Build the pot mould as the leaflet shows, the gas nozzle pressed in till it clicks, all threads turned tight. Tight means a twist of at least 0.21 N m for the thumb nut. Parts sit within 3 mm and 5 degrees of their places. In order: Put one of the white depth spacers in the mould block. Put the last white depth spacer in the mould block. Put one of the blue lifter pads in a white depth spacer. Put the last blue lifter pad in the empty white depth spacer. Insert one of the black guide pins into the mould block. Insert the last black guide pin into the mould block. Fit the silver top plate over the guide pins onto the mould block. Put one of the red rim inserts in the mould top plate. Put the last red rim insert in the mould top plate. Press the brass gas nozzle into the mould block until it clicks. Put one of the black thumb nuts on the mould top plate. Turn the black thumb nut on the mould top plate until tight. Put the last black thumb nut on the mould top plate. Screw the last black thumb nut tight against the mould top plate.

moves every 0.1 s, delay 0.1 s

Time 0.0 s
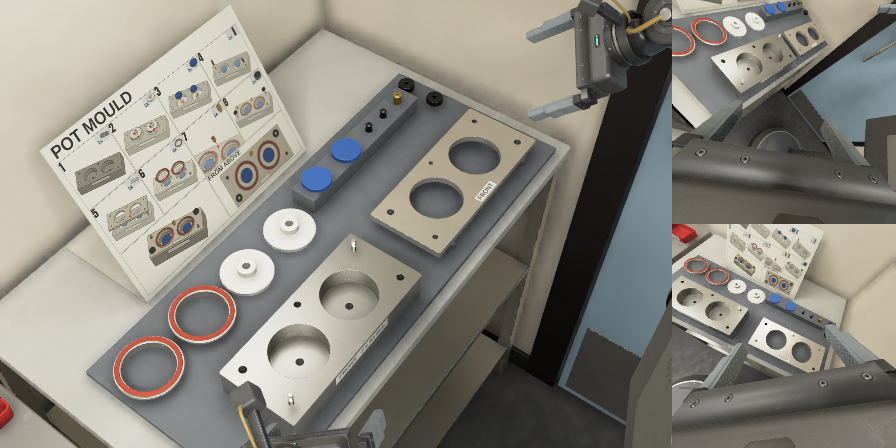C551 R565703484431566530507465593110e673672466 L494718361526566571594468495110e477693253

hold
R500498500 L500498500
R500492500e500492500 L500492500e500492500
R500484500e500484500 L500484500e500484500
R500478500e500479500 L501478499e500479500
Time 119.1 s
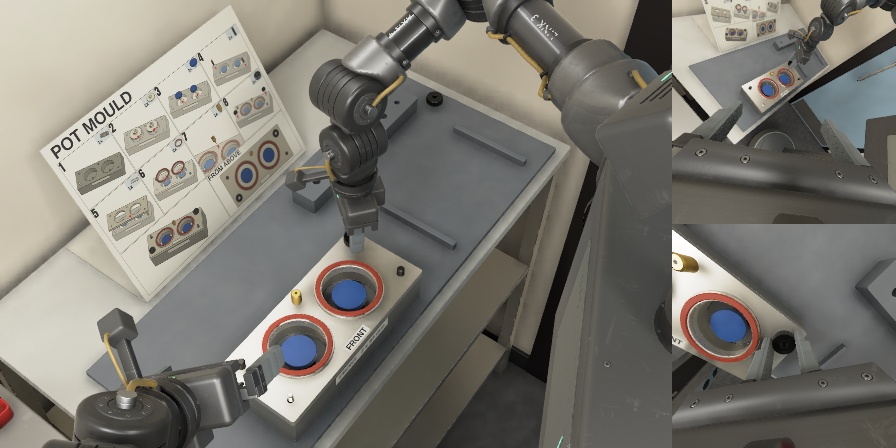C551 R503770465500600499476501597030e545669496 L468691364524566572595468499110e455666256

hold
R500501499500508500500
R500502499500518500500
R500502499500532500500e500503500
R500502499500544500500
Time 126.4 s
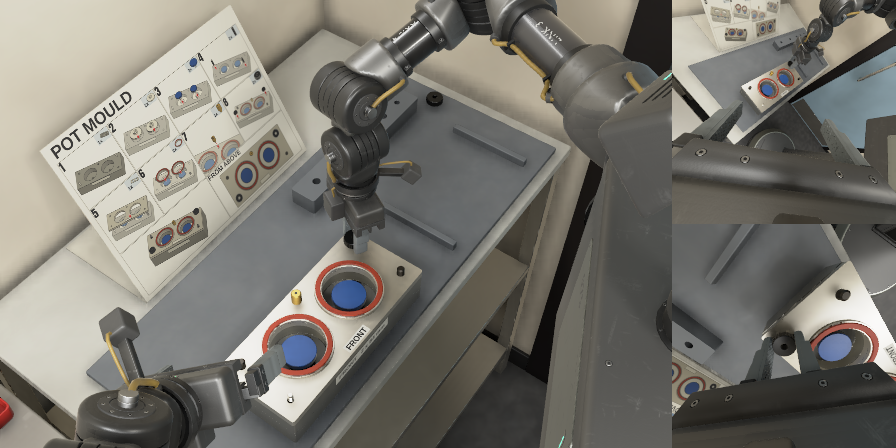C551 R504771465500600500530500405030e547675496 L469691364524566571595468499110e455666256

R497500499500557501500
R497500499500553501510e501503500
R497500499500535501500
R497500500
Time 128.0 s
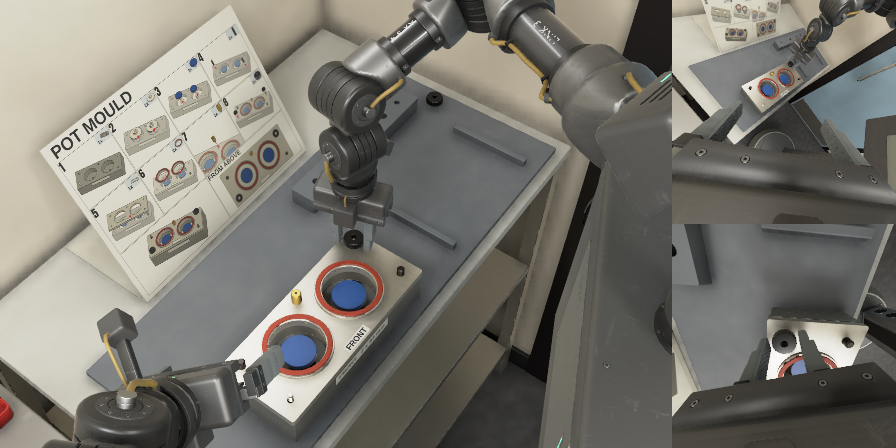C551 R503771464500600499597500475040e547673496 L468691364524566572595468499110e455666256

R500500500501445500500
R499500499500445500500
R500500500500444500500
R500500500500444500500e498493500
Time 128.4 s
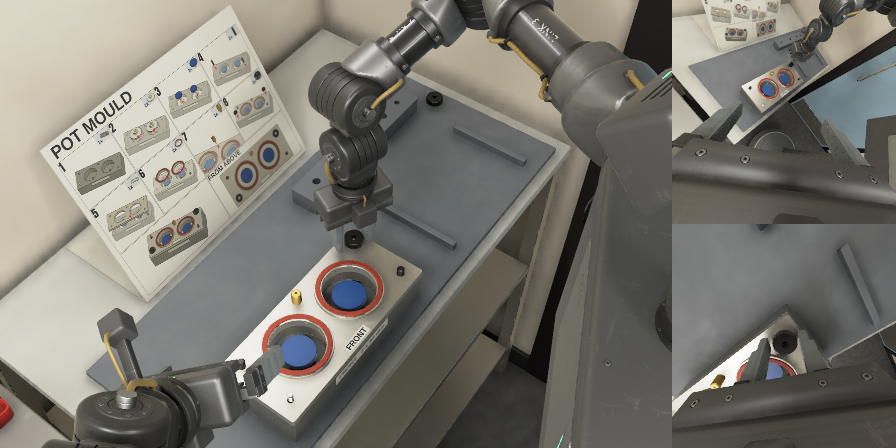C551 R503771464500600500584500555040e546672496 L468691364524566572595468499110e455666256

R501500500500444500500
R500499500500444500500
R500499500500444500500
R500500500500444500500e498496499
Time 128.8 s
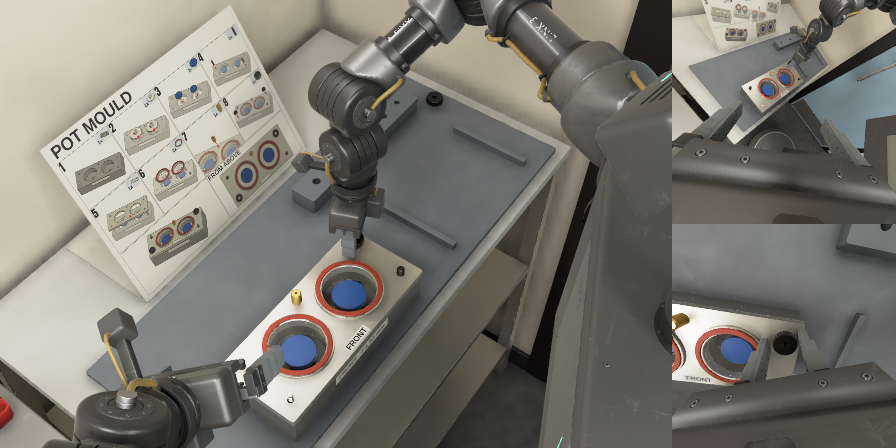C551 R503771464500600500516500599040e545670496 L468691364524566572595468499110e455666256

R500500500500444500500
R500500500500448500500
R500500500500467500500
hold
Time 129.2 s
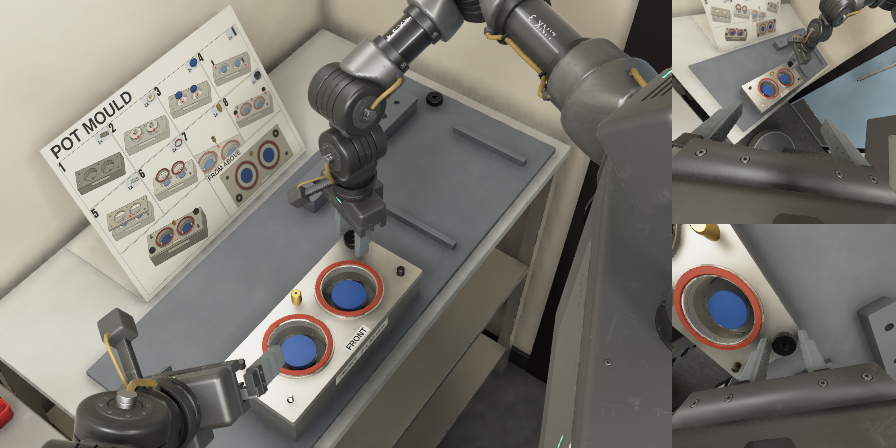C551 R503771465500600500440500580040e544669495 L468691364524566572595468499110e455665256

hold
R501500500500500500500
hold
hold
R500500500500497500476e499497500
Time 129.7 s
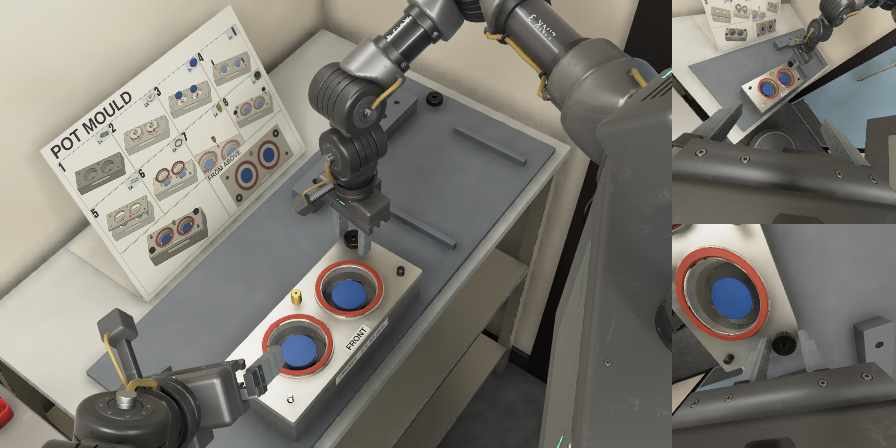C551 R503771465500600500431500573040e544668495 L468691364524566572595468499110e455665256

R500500500500499500500e499496500
R500500499500519500500e501499501
R500499499500542500500
R500500499499554500500
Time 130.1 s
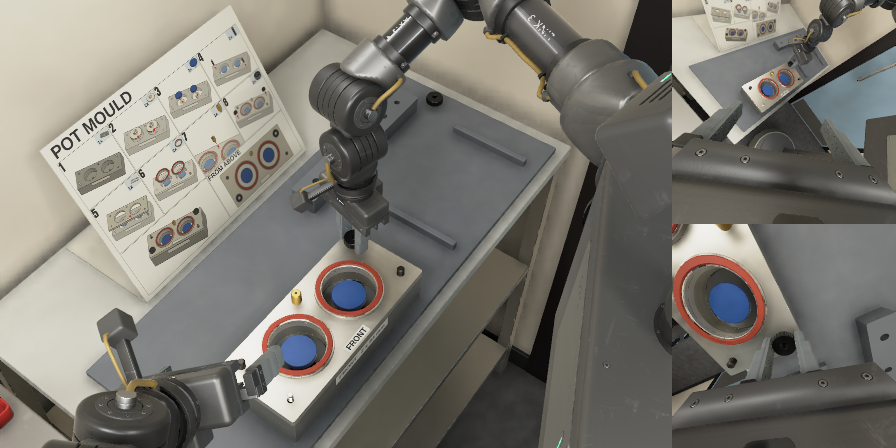C551 R503771465500600500445500584029e544668495 L468691364524566572595468499110e455666256

R500500499500556500500
R500499499500556500500e502503501
R500499499500557500500
R500499499500556500500
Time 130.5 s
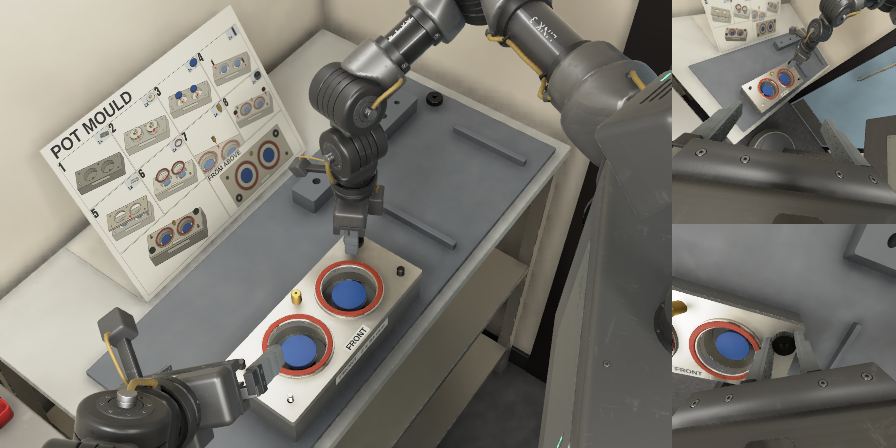C551 R503771465500600500524500597029e545670496 L468691365524566571595468499110e455666256

R500499498500556500500e502502501
R500499498500556500500
R500499498500556500500
R500499498500556500500
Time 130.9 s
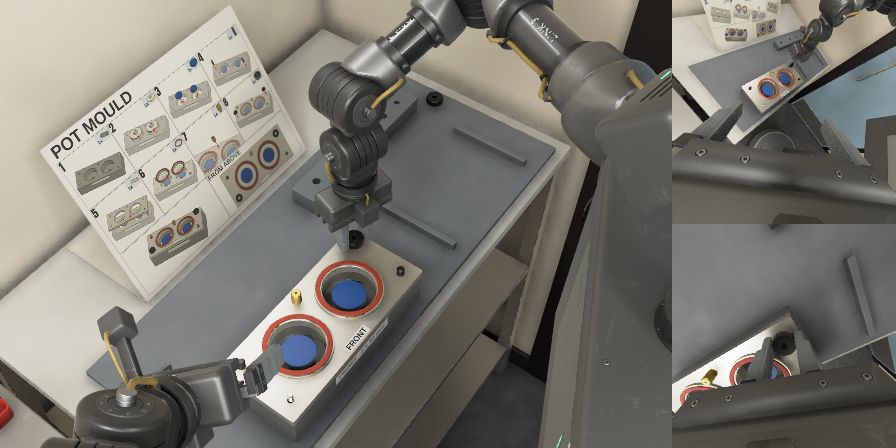C551 R503771465500600500588500548029e546671496 L468691365524566571595468499110e455666256

R499499498500557500500e502503501
R499500498500556500500
R499500498500555500500
R499500498499555500500e501503500
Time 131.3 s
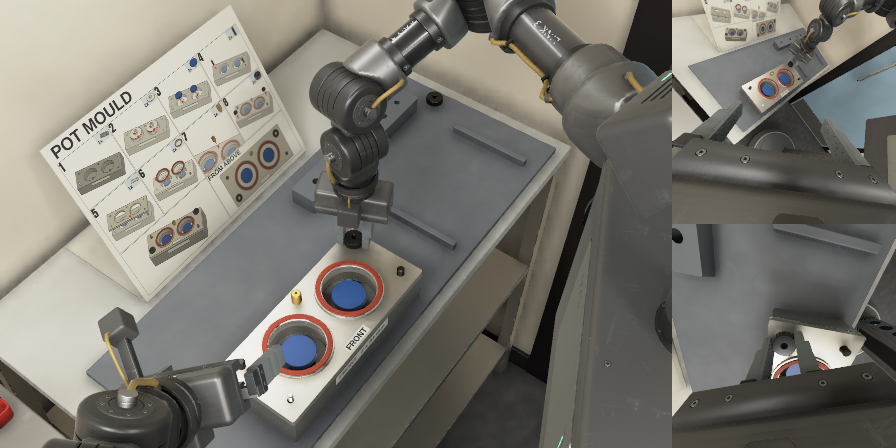C551 R504771465500600500594500467029e547674496 L468691365524566571595468499110e455666256

R499500498499556500500
R498499498499556500500
R498499498499557500500e501503500
R498499498499557500500
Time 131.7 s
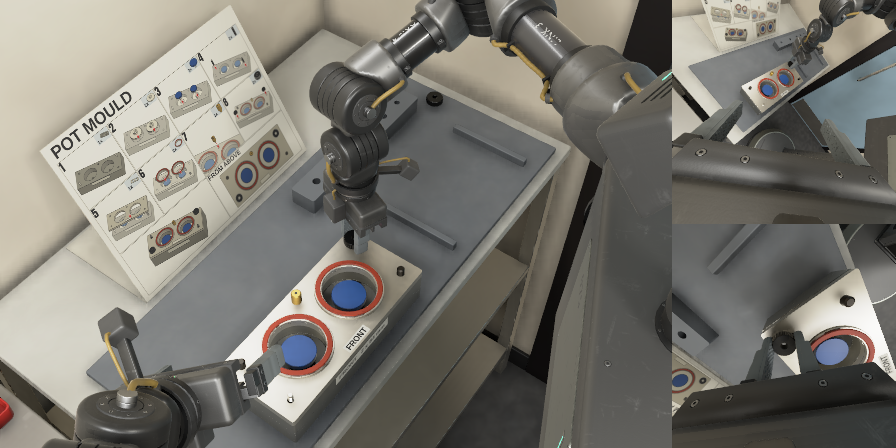C551 R504771465500600500540500408029e548675496 L468691365524566571595468499110e455666256

R498499498500556500500
R498499499500556500500e502502501
R498499499499553501510
R498499499500536501500
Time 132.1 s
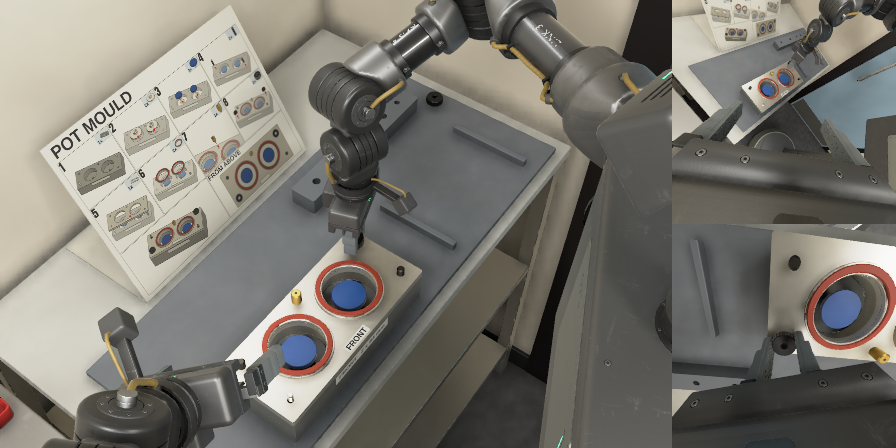C551 R504771465500600500459500409029e548677496 L468691364524566571595468499110e455666256

R498499499500513500500
R500500500500482500500
R500500500499457500500e499496500
R500500500500446500500
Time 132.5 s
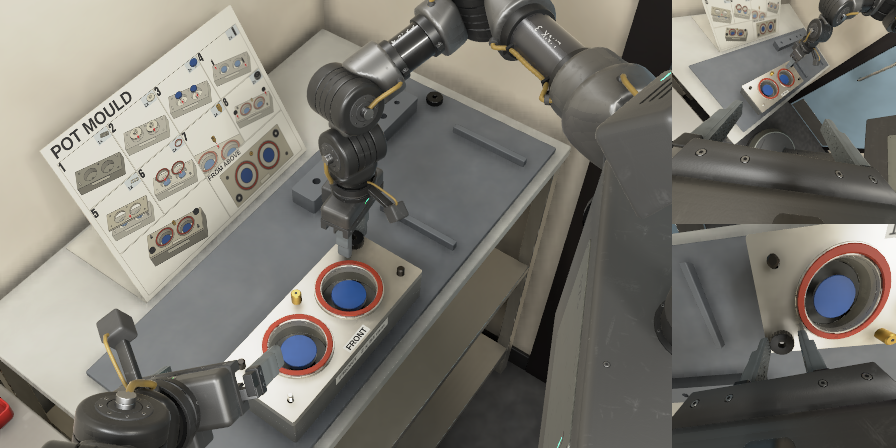C551 R503771464500600500458500409039e548677496 L468691364524566572595468499110e455666256

R500500500500445501500
R500500500500444500500
R501500500500444500500e498493500
R500500500500444500500
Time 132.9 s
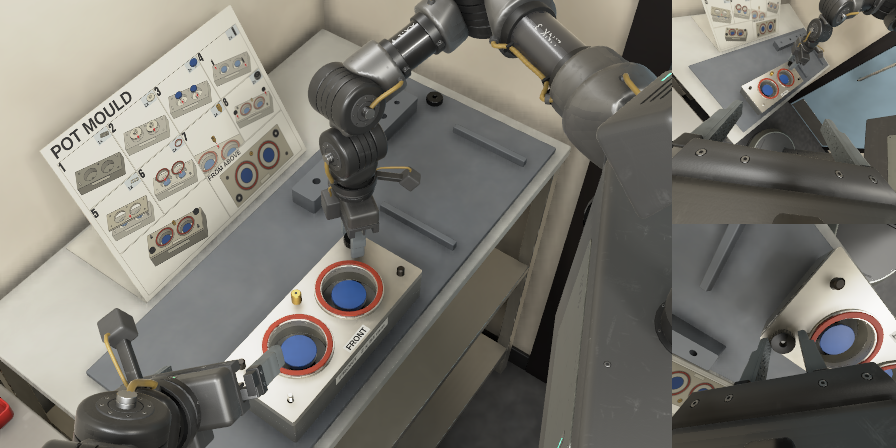C551 R503771464500600500538500407039e548676496 L468691364524566572595468499110e455666256

R500499500500444500500
R501500500500443500500
R500500500500444500500
R500500500500445501500e497494499
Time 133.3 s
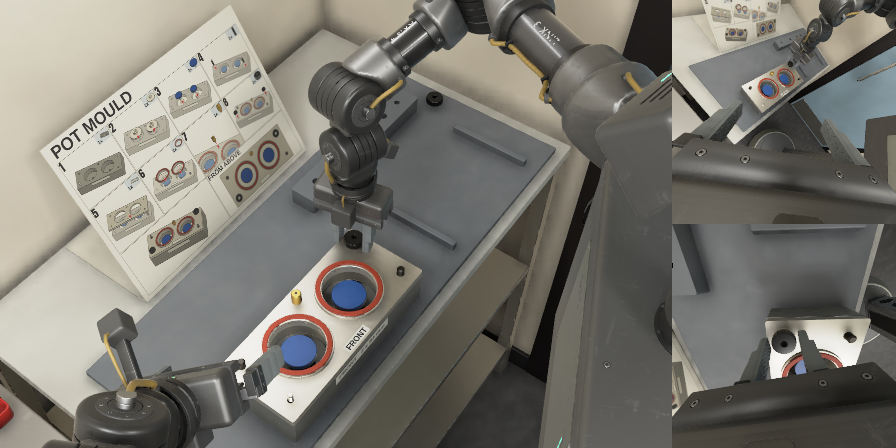C551 R503771464500600499594500465039e547674496 L468691364524566572595468499110e455666256

R500500500500444501500
R500499500500444500500
R500499500501444500500
R500500500500444501500
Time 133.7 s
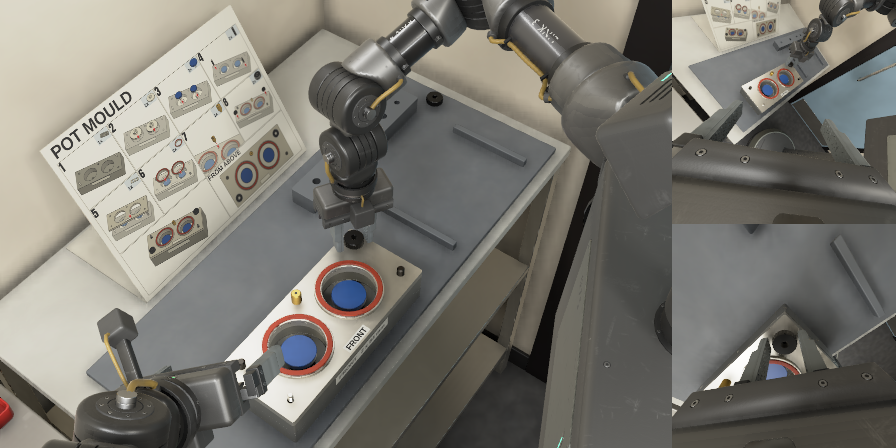C551 R503771465500600499589500546039e546672496 L468691364524566572595468499110e455666256

R500500500500444500500e497494499
R500500500500445500500
R500500499500445500500
R500500500500444500500
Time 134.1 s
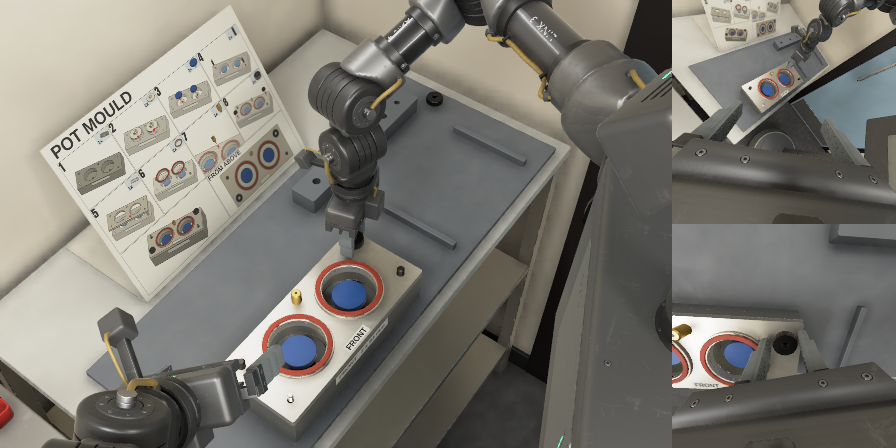C551 R503771465500600500526500597039e545670496 L468691364524566572595468499110e455665256

R500499500500444501500
R500500500500443501500e497493499
R501500500500448500500
R500499500500467500500
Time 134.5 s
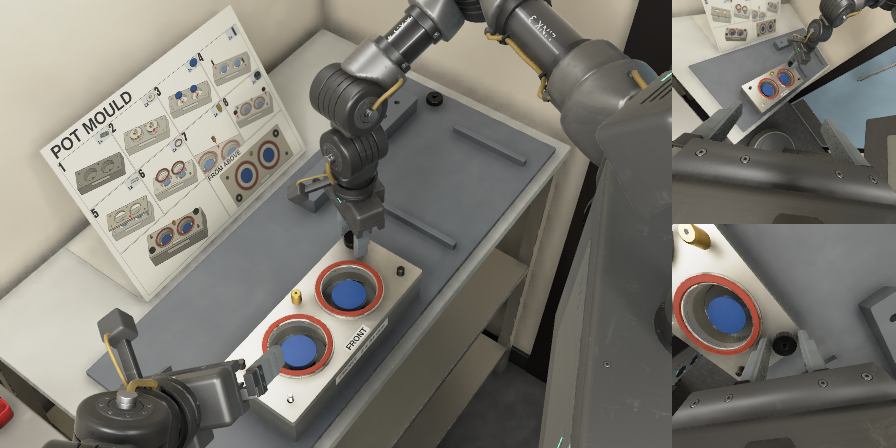C551 R503771465500600500447500584039e544669495 L468691364524566572595468499110e455666256

R500500500500488500500
R500500500
hold
R500500500500500500477
R500500500500498500500
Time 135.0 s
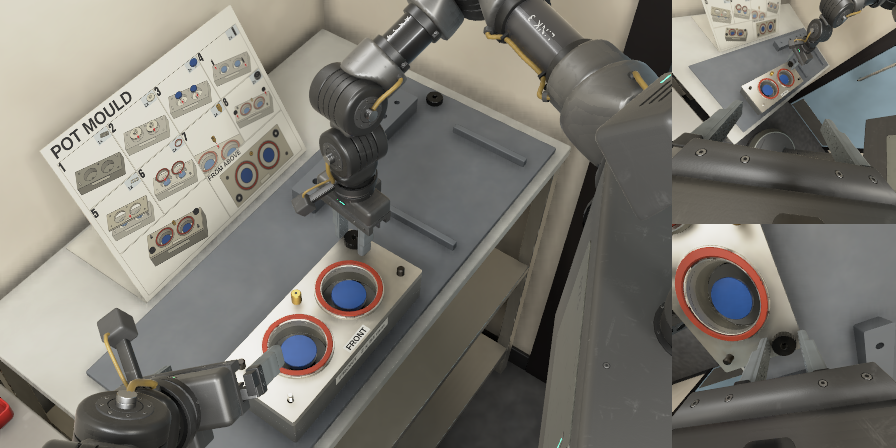C551 R503771465500600500431500572039e544668495 L468691364524566572595468499110e455666256

R500500499500499500500
R500500500500519500500
R500500500500542500500
R500500500500555500500
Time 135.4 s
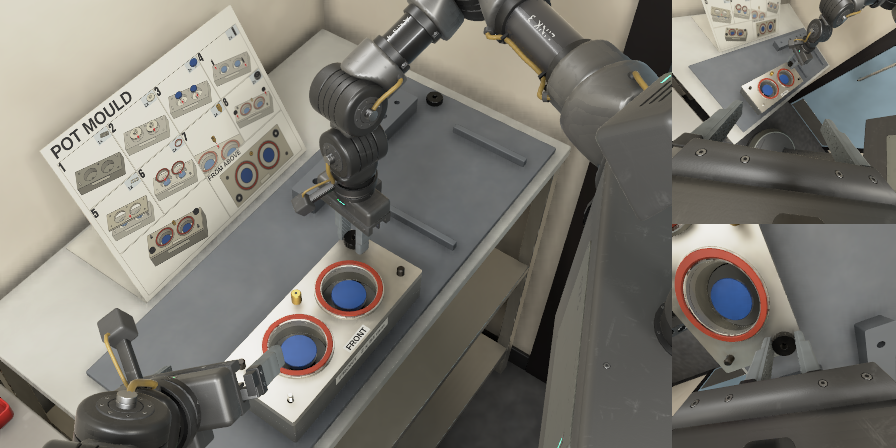C551 R503771464500600500438500578030e544668495 L468691364524566572595468499110e455666256

R500500499500556500500e502503501
R500500499500556500500
R500500499500556500500
R500500499500556500500
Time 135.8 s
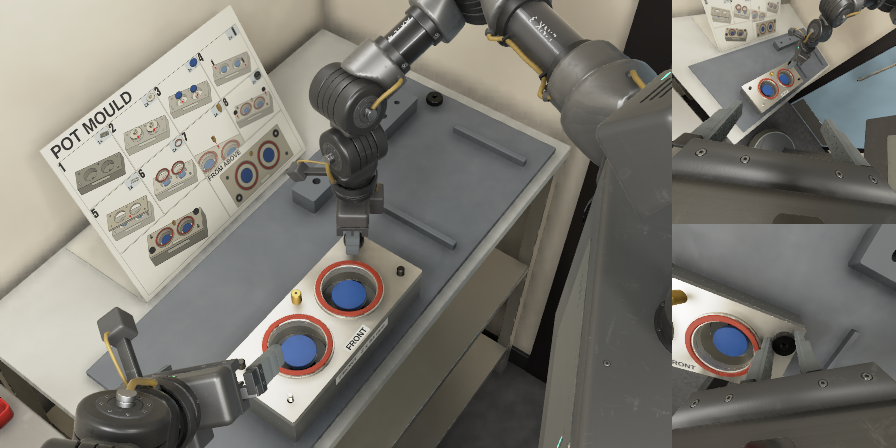C551 R503771465500600500514500599030e545670496 L468691365524566571595468499110e455666256

R500500498499556500500e502502501
R500500498499556500500
R500500498499556500500
R500500498499556500500
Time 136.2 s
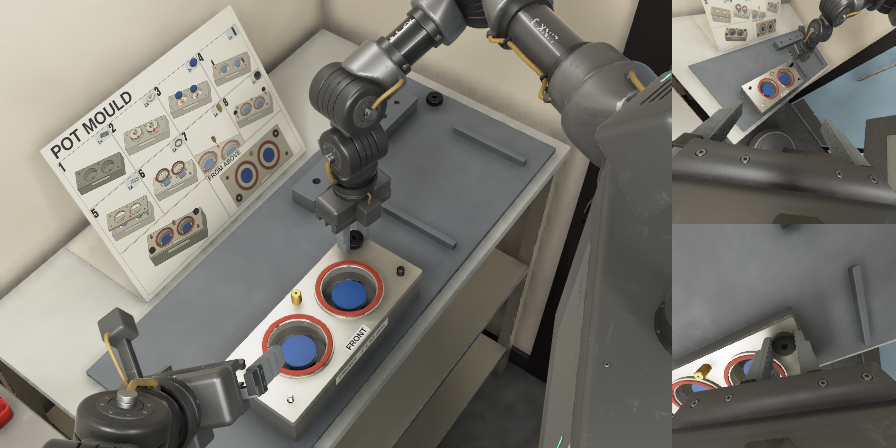C551 R503771465500600500583500556030e546672496 L468691365524566571595468499110e455666256

R500500497499556500500e501503500
R499500497499555500500
R499500497499556500500
R499500497499556500500
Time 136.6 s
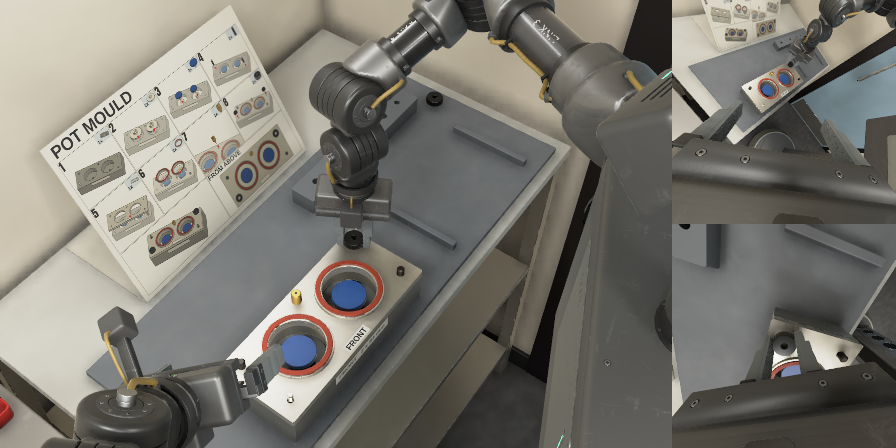C551 R504771465500600500597500477030e547673496 L468691365524566571595468499110e455666256

R498500497499556500500e500502500
R498500498499556500500
R498500498499556501500
R498500498500556501500
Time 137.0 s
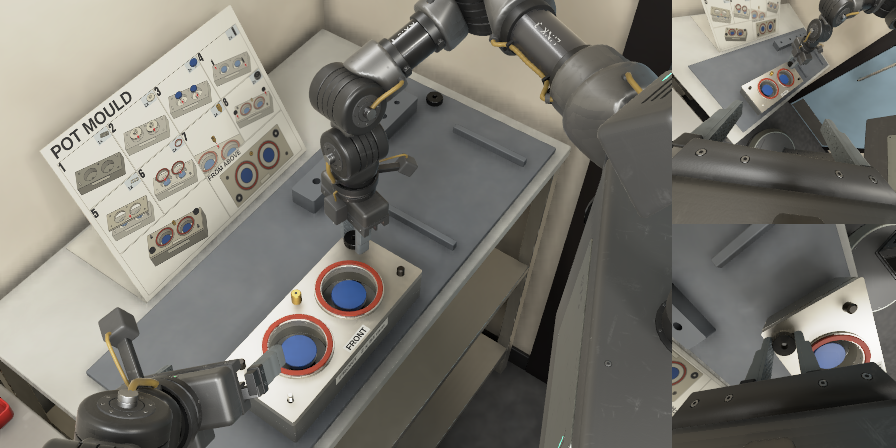C551 R504771465500600500549500413030e547675496 L469691364524566571595468499110e455666256

R498500498500555501500e501503500
R498500499500556501500
R497500499500553501510
R498500499500535501500
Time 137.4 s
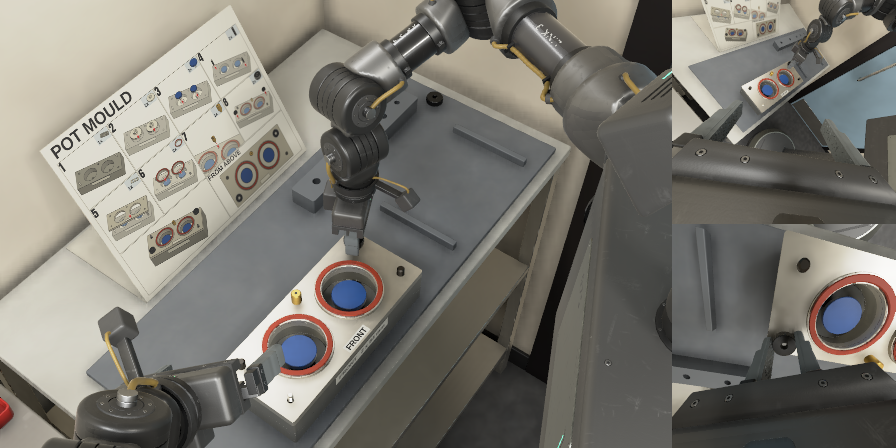C551 R504772465500600500468500405030e548677496 L468691365524566572595468499110e455666256

hold
R499500500500483500500e498495500
R500500500500457500500
R500499500500446500500
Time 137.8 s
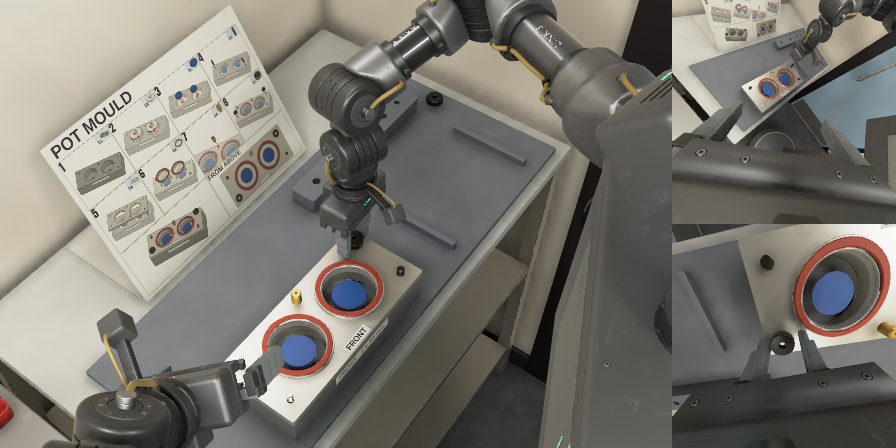C551 R503772464500600500450500414040e548677496 L468691364524566572595468499110e455666256

R501499500500444500500
R500500500500444500500
R500500500500444500500e498494500
R500500500500444500500
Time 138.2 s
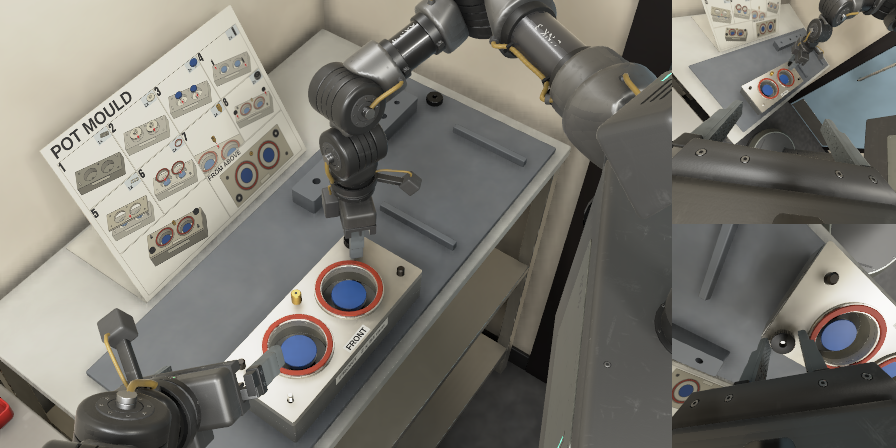C551 R503771464500600499528500404040e547676496 L468691364524566572595468499110e455666256

R500500500500444501500
R500500500500444501500
R501500500501445500500e497496499
R500500500501444500500
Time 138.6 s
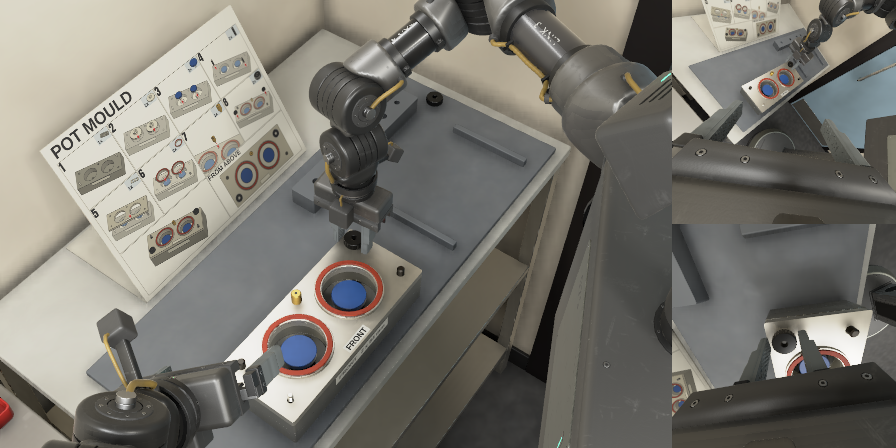C551 R503771465500600499590500456040e547674496 L468691364524566572595468499110e455666256

R499500499500444500500
R500500499500444500500e498493500
R500499500500444500500
R500499501500443500500
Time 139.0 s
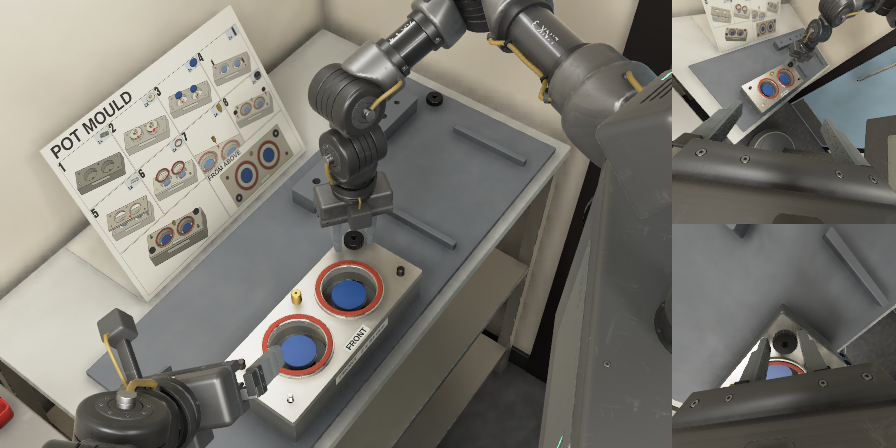C551 R503772464500600500593500536040e546672496 L468691364524566572595468499110e455666256

R500500500500444500500
R500500500500445501500
R500500500500444501500e498495499
R501500500500444500500
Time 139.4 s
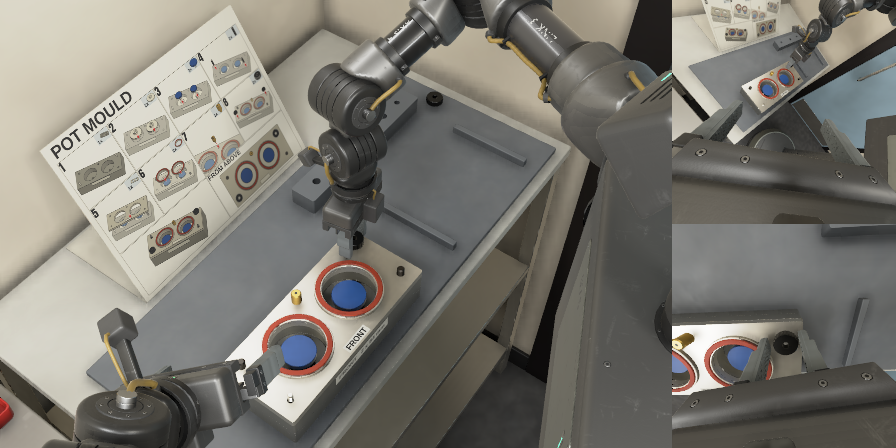C551 R503771464500600500536500593040e545671496 L468691364524566572595468499110e455666256

R500500500500444500500
R501500500500444500500
R500499500500448500500e497494499
R500500500500467500500
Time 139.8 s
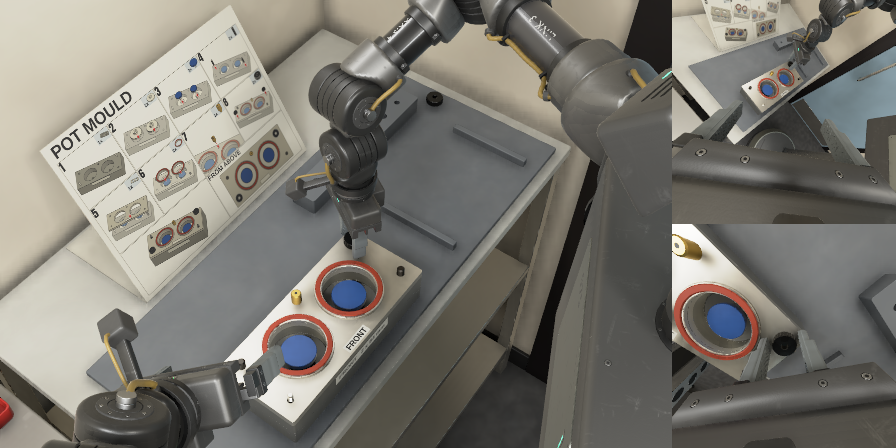C551 R503772464500600500456500590040e544669495 L468691364524566572595468499110e455665256

R500500500500488500500
hold
hold
R500500500500498500476
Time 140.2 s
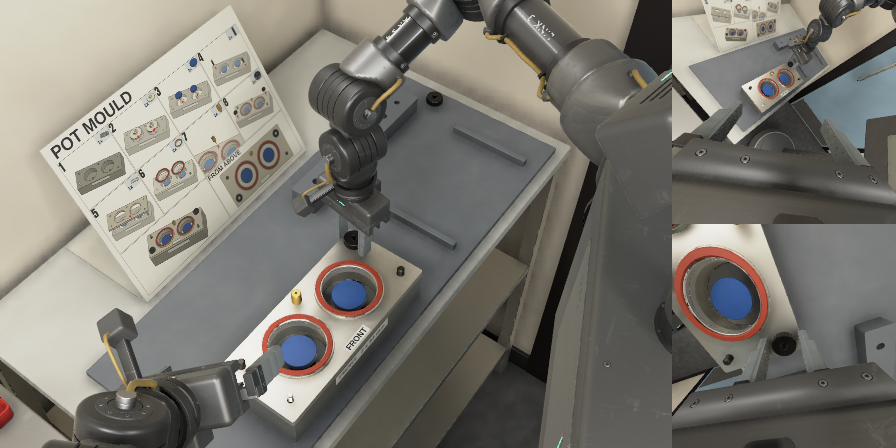C551 R503772464500600500431500572040e544668495 L468691364524566572595468499110e455666256

R500500500500499500500
R500500500500519500500
R500500500500543500500
R500500500500554500500
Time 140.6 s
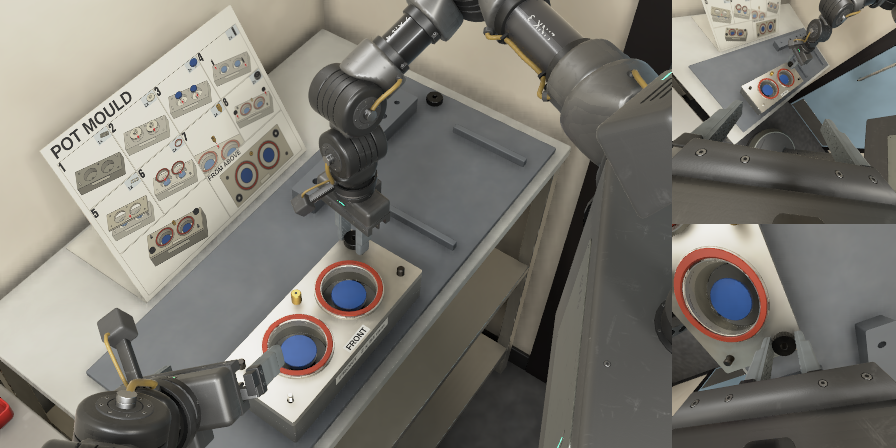C551 R503772464500600500438501578030e544668495 L468691364524566572595468499110e455666256

R500500499500555500500e500502500
R500500499500556500500
R500500499500557500500
R500500499500557500500
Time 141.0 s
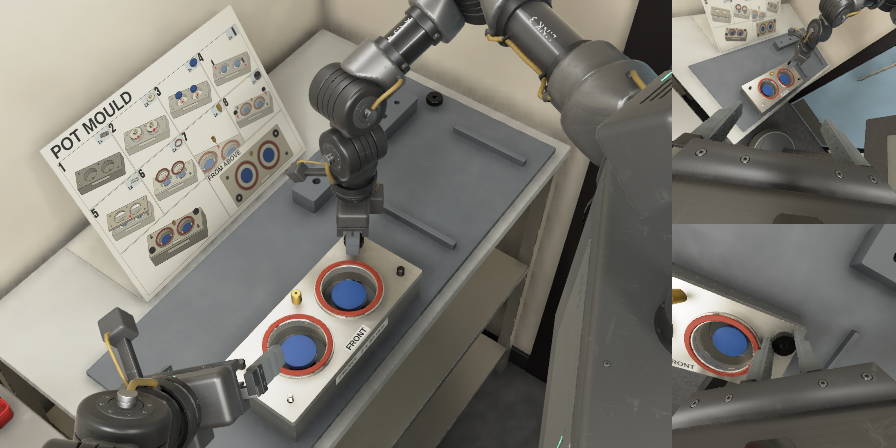C551 R503772465500600500514500599029e545670496 L468691365524566571595468499110e455666256

R500500498500556500500e502503501
R500500498500556500500
R500500498500555500500
R500500498500556500500
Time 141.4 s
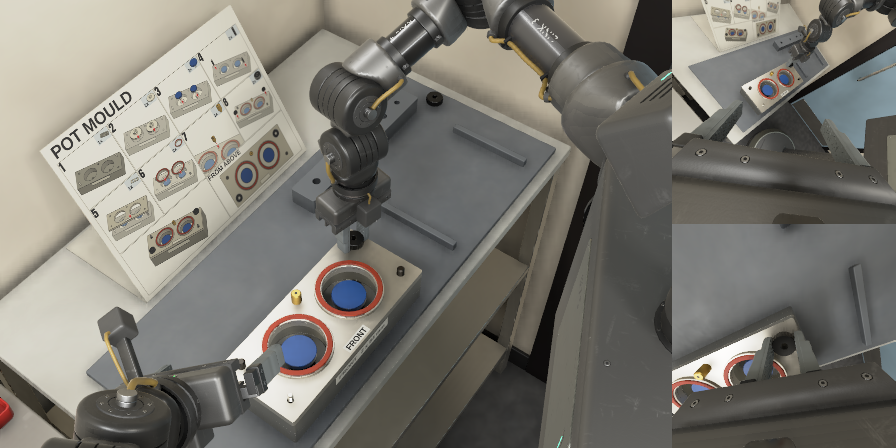C551 R503772465500600500583500556029e546672496 L468691365524566571595468499110e455666256

R500500498500556500500e500502500
R499500497499556500500
R499500497499556500500
R499500497499557500500
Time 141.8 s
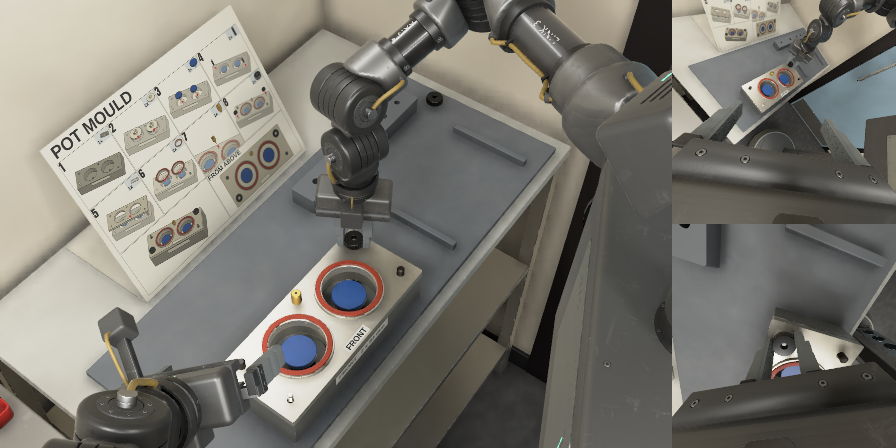C551 R504772465500600500597500478029e547674496 L468691365524566571595468499110e455666256

R498500498499556500500e500501500
R498500498499556500500
R498500498499556500500
R498500498499556500500
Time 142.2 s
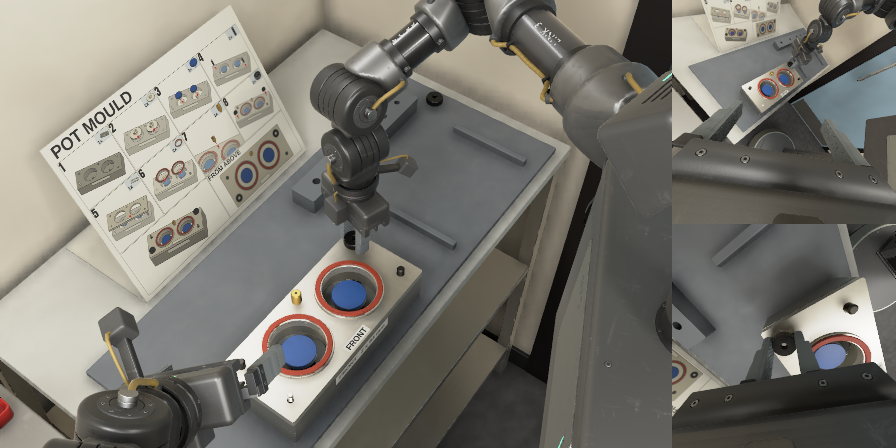C551 R504772465500600500549500413029e547675496 L469691364524566572595468499110e455666256

R498500498499556500500
R498500499499556500500e501502500
R498500499499553501510
R498500499499536501500
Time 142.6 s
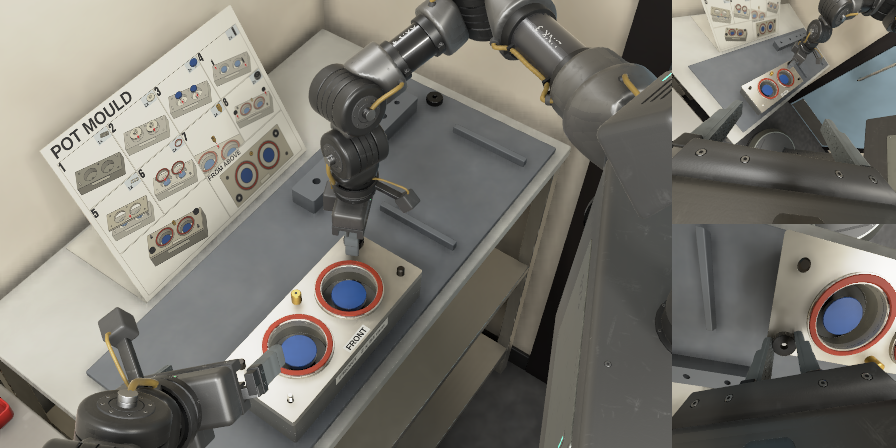C551 R504772465501600500469501405029e548677496 L468691364524566572595468499110e455666256

hold
R499499500500483500500
R500499500500457500500
R500499500500446500500e498495500
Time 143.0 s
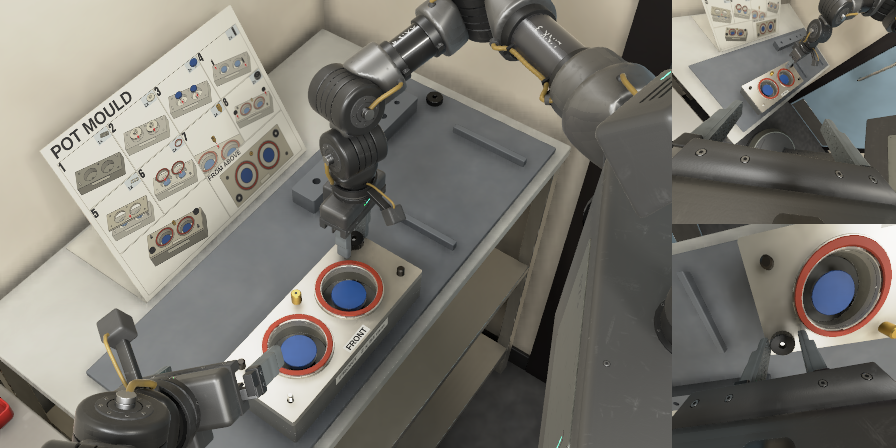C551 R503772464500600500449500414039e548677496 L468691364524566572595468499110e455666256

R500500500500444500500
R500500499500444500500
R501500500500444500500e497495499
R500500500500444500500
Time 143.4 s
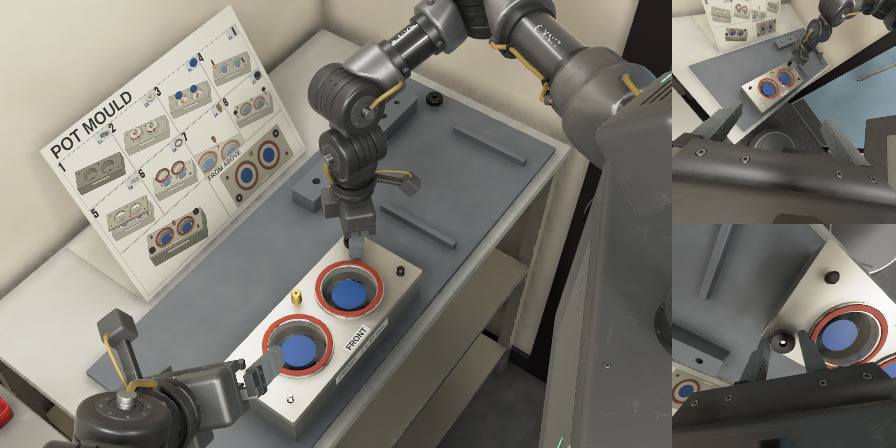C551 R503772464500600500528500404039e547676496 L468691364524566572595468499110e455666256

R500500500500444500500
R500500500500443500500
R500500500500443501500e499494500
R500500500500444501500
